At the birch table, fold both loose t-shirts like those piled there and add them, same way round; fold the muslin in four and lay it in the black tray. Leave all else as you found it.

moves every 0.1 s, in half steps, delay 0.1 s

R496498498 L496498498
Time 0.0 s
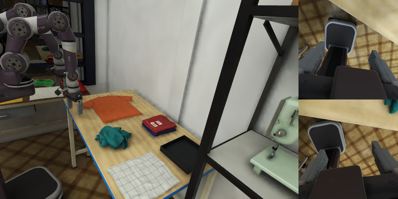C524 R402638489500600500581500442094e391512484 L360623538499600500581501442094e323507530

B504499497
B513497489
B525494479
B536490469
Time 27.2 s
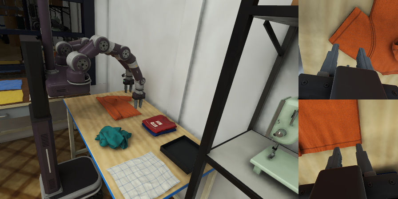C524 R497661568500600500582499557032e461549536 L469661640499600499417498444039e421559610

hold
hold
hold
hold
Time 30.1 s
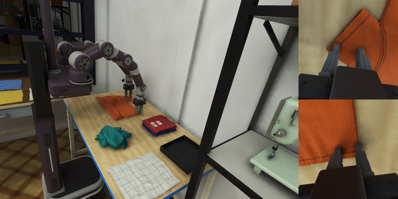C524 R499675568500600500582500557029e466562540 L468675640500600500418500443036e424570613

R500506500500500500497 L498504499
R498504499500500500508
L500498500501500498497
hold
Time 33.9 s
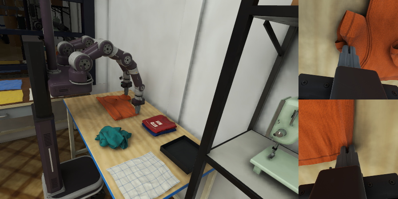C524 R496674566500600500582499557004e466560540 L463667636501600500418501443002e424557612

L490484493
hold
hold
hold
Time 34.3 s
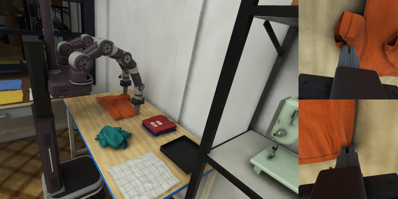C524 R495673566500600500582500557004e465558540 L461664635500600500418500443002e423553612

hold
hold
hold
R495494496 L489486490
R492490494 L477474483
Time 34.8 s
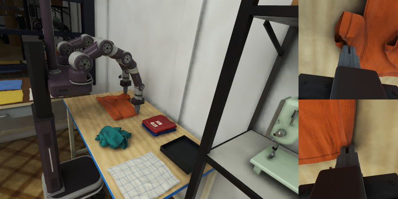C524 R495673566500600500582500557004e465558540 L461664635500600500418500443002e423553612

R490488493 L470470479
R490490493 L468472478
R490492493 L468476478
R490492493 L469480476
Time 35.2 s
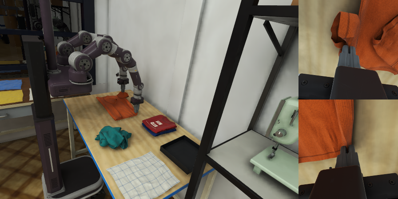C524 R494671565501600500582499557004e465556539 L455658631501600500418501443002e421544610

R489492490 L466484475
R489492490 L464486474
R486494491 L462488473
R486496491 L462492473
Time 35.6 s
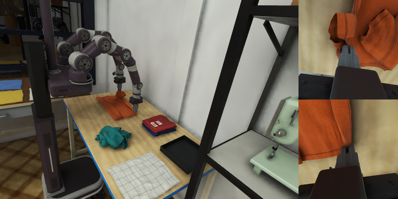C524 R491670563500600500582500557004e464553539 L447655625501600500418501443002e418536608

R488496492 L464496474
R488496492 L464500474
R488496492 L464502474
R488498492 L464504474
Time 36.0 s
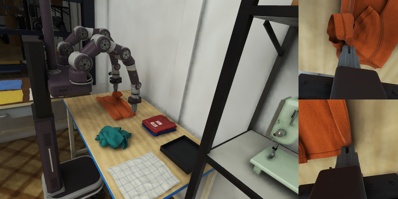C524 R489669562500600500582499557004e463551538 L439654620500600500418501443002e416532606

R489500490 L464508474
R489502490 L466512477
R490502493 L468516478
R489502495 L472518480
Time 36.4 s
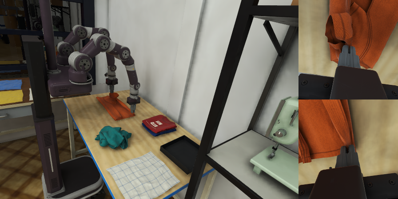C524 R487670560500600500582500557004e462551538 L432657615500600500418500443002e415532605

R492502494 L474520481
R492504494 L478520485
L486512491
L494502495
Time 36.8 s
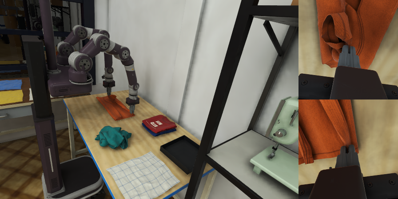C524 R485671559500600500582500557004e462551538 L427661611500600500418500443002e415535605

hold
hold
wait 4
R497500496 L494506495
R495502496 L486514491
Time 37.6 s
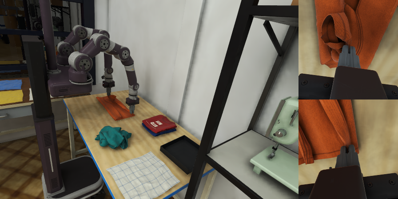C524 R485671559500600500582500557004e462551538 L427661611500600500418500443002e415535605

R495504497 L485520490
R493504497 L485522489
R495504496 L485524489
R495506496 L485526490
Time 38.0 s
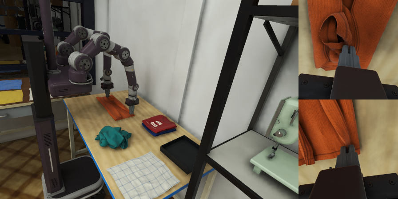C524 R484672558500600500582500557004e462551538 L424666609500600500418500443002e416539605

R495506497 L490522493
R496506498 L492518494
L495510496
hold
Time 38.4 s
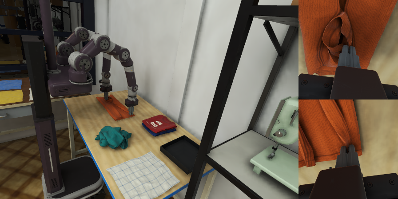C524 R484673558500600500582500557004e462553538 L422671608500600500418500443002e417544605

hold
R499500497500500500514 L498500499500500500520
R497502496500500500522 L496502498500500500534
R494502495 L492502494
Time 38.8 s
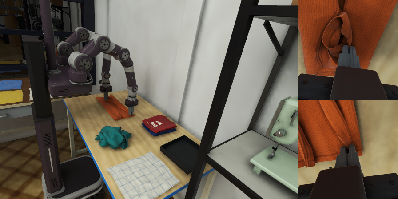C524 R484674558500600500582500557017e462553538 L422671607500600500418500443004e417544605

R486500491 L484502488
R479498488 L475500484
R476498484 L468500478
R475500482 L467500476
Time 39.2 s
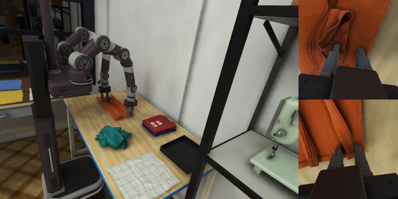C524 R481674556500600500582500557026e461552538 L418672605500600500418500443036e417545604

R475498482 L470500479
R475498482 L470498479
R475494484 L472492480
R476474486 L475474484
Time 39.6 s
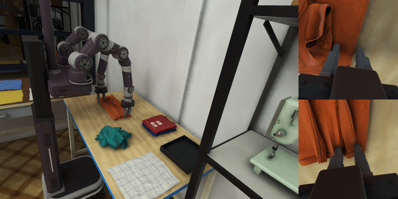C524 R476674552501600500582499557026e459551537 L412672601500600500418501443036e416545603

R478450490 L481454493
R478428494 L486436502
R479420499 L488430506
R487448500e484462492 L494456504e489456504
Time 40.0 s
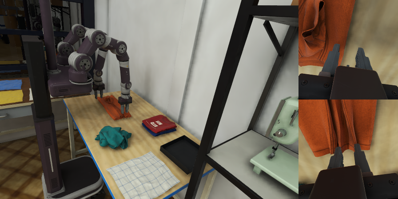C524 R471664550501600501582499557026e456540535 L407663599501600500418501443036e413536602

Re492492494 L499486502
hold
R500500500
hold
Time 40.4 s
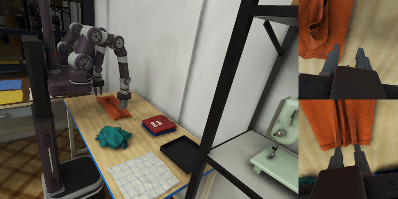C524 R470658551500600500582500557026e453535534 L407658600500600500418500443036e411530602

hold
R496496498 L496498498
R496496498
hold
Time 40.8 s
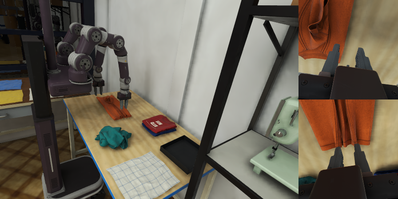C524 R469658551500600500582500557026e453535534 L407657600500600500418500443036e411530602

hold
R497502496500500500507 L513498506
R497504496500500500518 L524500514
R498508495 L533502518
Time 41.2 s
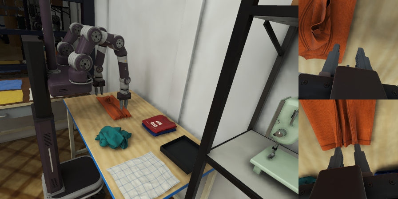C524 R469658550500600500582500557040e453535534 L409657601500600500418500443036e411530602

R498510495500500500512 L541502522
R498514495 L541504522
R495516496500500500510 L539506521
R495520496 L535510519
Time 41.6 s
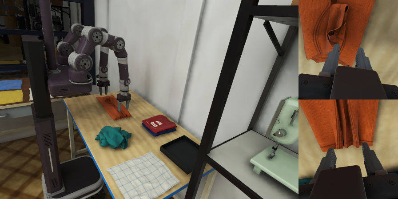C524 R469661549500600500582500557066e453537534 L418659606500600500418500443036e413531603

R497522496500500500506 L533514518
R498520495 L526518515
R497516496 L520520509
R497510496 L509512504
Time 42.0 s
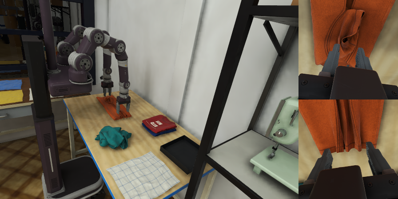C524 R468666549500600500582500557072e455542535 L425663609500600500418500443036e416537605

hold
hold
L499498497
hold
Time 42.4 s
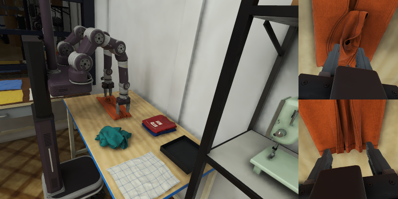C524 R468667548500600500582500557072e455542535 L425664610500600500418500443036e416537605

hold
R500500500 L500498500
R500500500 L500500500
R500498500
R500498500
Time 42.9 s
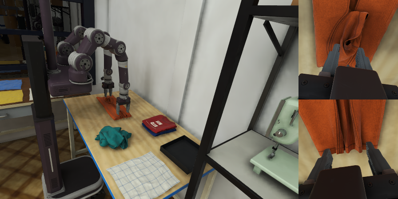C524 R468667549500600500582500557072e455543535 L426664610500600500418500443036e417537605

hold
hold
R498506499 L504502500500500500495
R499514502 L510510502500500500492
R499520502 L509516504
